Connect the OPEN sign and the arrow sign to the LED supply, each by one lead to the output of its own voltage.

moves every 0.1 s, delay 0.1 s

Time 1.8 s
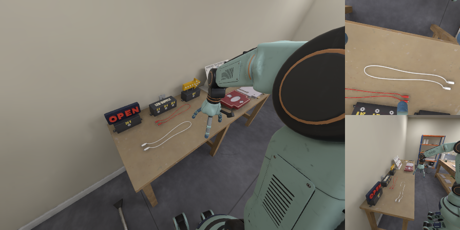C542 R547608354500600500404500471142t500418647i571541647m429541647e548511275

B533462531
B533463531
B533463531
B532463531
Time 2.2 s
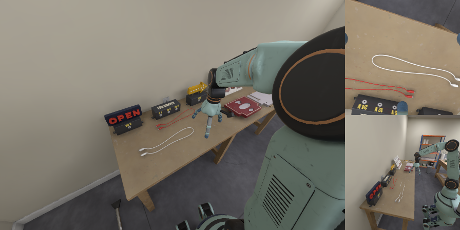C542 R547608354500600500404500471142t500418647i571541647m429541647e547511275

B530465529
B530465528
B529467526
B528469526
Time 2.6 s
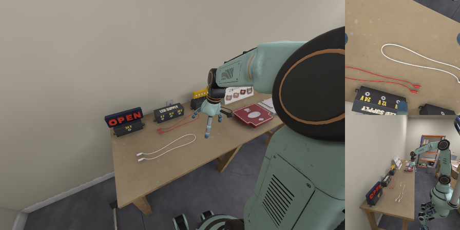C542 R547608354500600500404500471142t500418647i571541647m429541647e547511275

B525471525
B523473522
B521475520
B518479517
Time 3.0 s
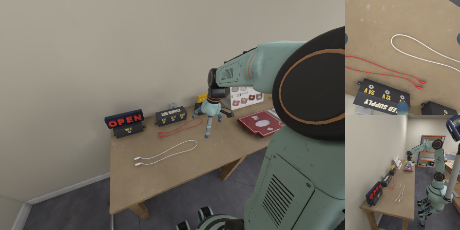C542 R547608354500600500404500471142t500418647i571541647m429541647e548511275

B516482515
B513484513
B511487511
B508491508
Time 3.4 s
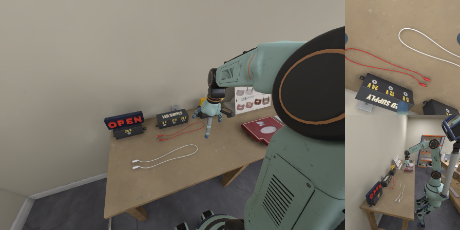C542 R547608354500600500404500471142t500418647i571541647m429541647e548511275

B505494504
hold
hold
hold
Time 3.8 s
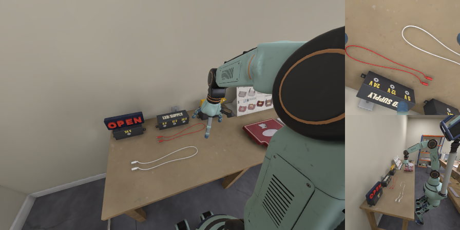C542 R547609354500600500404500471142t500418647i571541647m429541647e548511275

hold
hold
hold
hold
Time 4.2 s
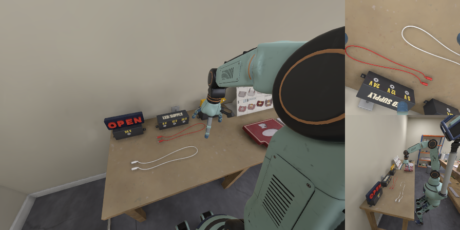C542 R547608354500600500404500471142t500418647i571541647m429541647e548511275

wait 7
R498502501t500504500i496498500m504498500
R494504502500500501500t500512500i490494500m510494500
R489508504499499502500i490494500m510494500
R485512506499499502500t500510499i491495499m509495499
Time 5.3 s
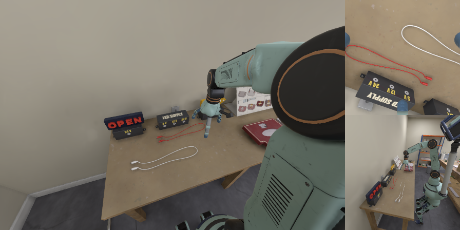C542 R546609354499600500404499471137t500423647i566538647m434538647e547511276

R481516508499499503500t500506500i491495500m509495500
R477519508499499504500t500505500i490495500m510495500
R475521509499498504500t500505500i490494500m510494500
R474521510499498504500t500507500i490494500m510494500
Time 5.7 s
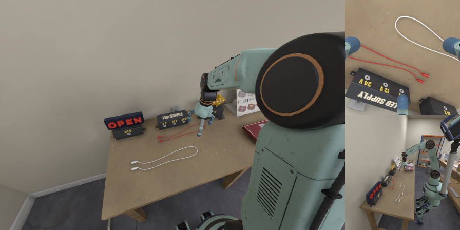C542 R538616357495600498405495469111t500434647i554531647m446531647e546514282

R474520509498499504500t500508500i490494500m510494500
R474520509498499505500t500508500i490494499m510494499
R475520510499498505500t500508500i490494496m510494496
R475520509499498505500t500508500i490494491m510494491
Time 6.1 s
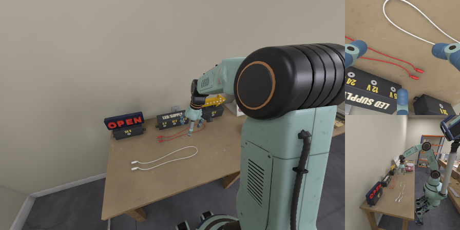C542 R526625362489599495406488467086t500443647i542524647m458524647e543518291

R474520509499499504500t500509500i488493487m512493487
R474521509499499504500t500511496i490494490m510494490
R474521510499498505500t500512492i490495494m509495494
R475520509499498505500t500512489i491495498m509495498
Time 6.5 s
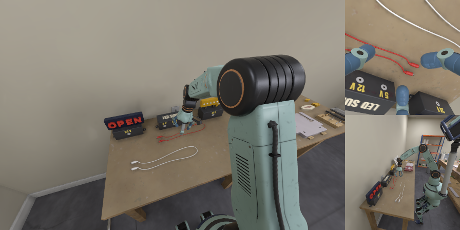C542 R515634366484598492408482465057t500455646i528516634m472516634e539524300

R475521509499499504500t500512490i495497500m505497500
R475521510499499504500t500510493i496497500m504497500
R474521510499499504500t500508497i497498500m504498500
R474520509499499505500t500506499
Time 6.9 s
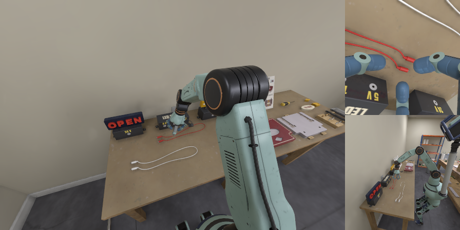C542 R504643370478597490410476463035t500470634i520512633m480512633e535532308

R475520510499498505500t500505500i498499500m502499500
R475519512499498504500t500504500
R476517515499499503500t500503499i498499499m502499499
R478515517499499503500t500506497i494496496m507496496
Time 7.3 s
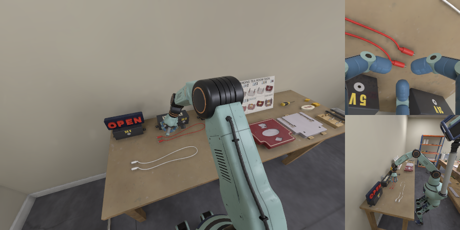C542 R492652375472595487413469462026t500477633i517510633m483510633e530542316

R483511518t500501499i498499499m502499499
R488506518500500502500t500501501i502501501m498501501
R493502513
R497500508
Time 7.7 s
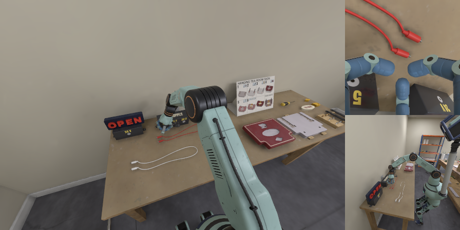C542 R484657383470594485414466461020t500480631i515508631m486508631e526552322

R499500504
hold
hold
hold
Rt500509506
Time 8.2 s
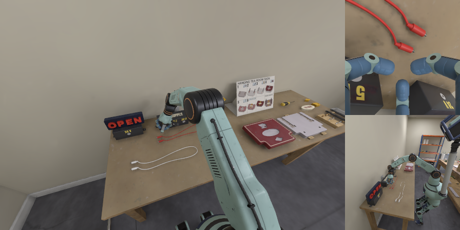C542 R483657385469594485414466461023t500480632i517510632m483510632e526554323

Rt500513502
Rt500519492
Rt500521487
Rt500520485
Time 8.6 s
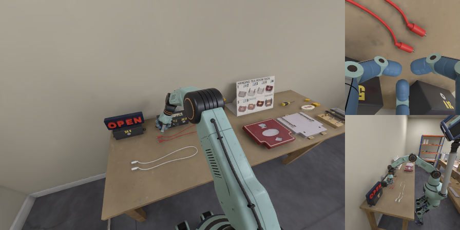C542 R483657385469594485414466461015t500493634i517510632m483510632e526554323

Rt500518484
Rt500516482
Rt500515483
Rt500510488
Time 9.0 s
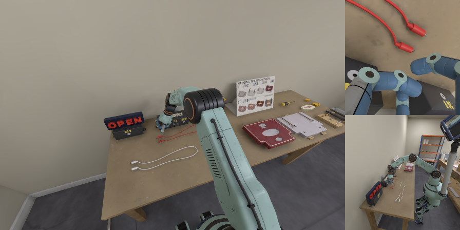C542 R483657385469594485414466461022t500518613i517510632m483510632e526554323

hold
hold
R499506500500501500500t500500497
R499513499t500500498
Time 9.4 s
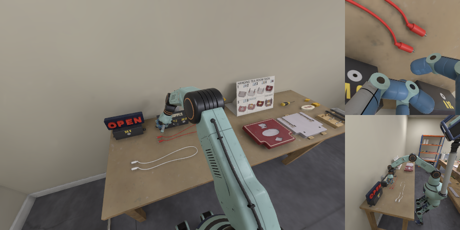C542 R483657385469594485414466461029t500528602i517510632m483510632e526554323

R498522497500502500500
R497530496500503500500
R497531496t500500501
R498525498501501500500
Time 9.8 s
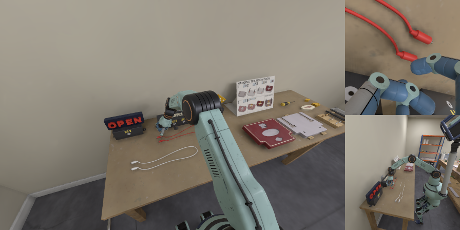C542 R482666384469594486413466464029t500528600i517510632m483510632e525558325

R499518500t500499498
R500512500t500499499
R500506500t500499498
Rt500500499
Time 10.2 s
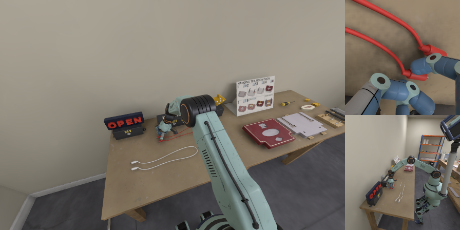C542 R482675383469594487413466464028t500527599i517510632m483510632e524562327

hold
hold
Rt500501501i497498501m503498501
Rt500501502m504498500
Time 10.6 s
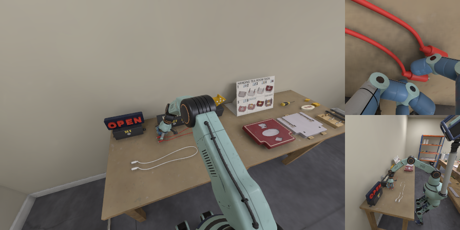C542 R482675384469594487413466465028t500527598i517510632m483510633e524563327

Rt500501502m505497499
Rt500500501i496496499m505497498
Rt500499499i497495498m505497498
Rt500499499i497495498m505497498
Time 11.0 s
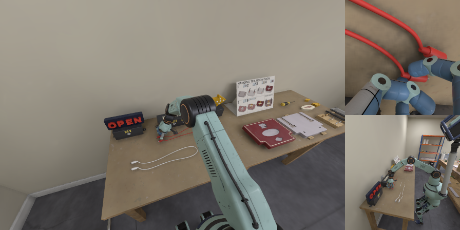C542 R482675383469594487413466465021t500528600i512508632m488507632e524563327

Rt500499499m505498498
Rt500500499i498497499m506498497
Ri498497499m506498497
hold
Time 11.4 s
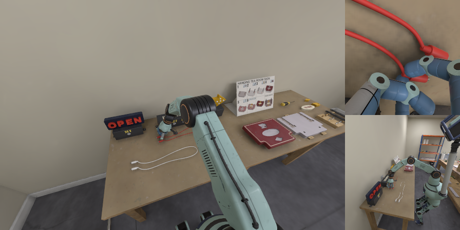C542 R482675383469594487413466464016t500527598i511504631m492504631e524563327

Rt500500501i497498499
hold
Rt500501502
R501498499
